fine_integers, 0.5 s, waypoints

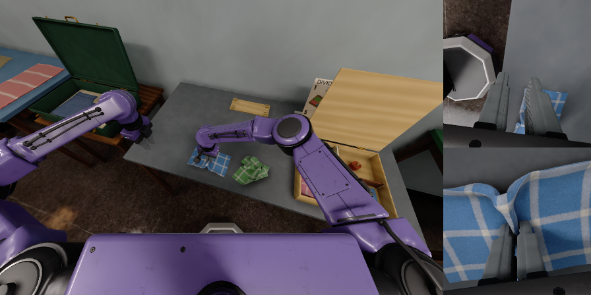R 491 62 13, 0 0 -100, 33 95 0, 9. L 460 300 202, 0 0 -100, 95 -31 0, 22. Base. Head 0 57. Camera 119 0 708, 54 0 -84, 0 -100 0
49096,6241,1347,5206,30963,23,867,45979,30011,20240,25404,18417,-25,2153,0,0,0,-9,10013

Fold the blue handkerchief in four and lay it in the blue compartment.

48982,6279,7590,5064,31008,11,449,46046,30026,20204,25407,18418,-36,2153,-4,0,-2,-9,9998
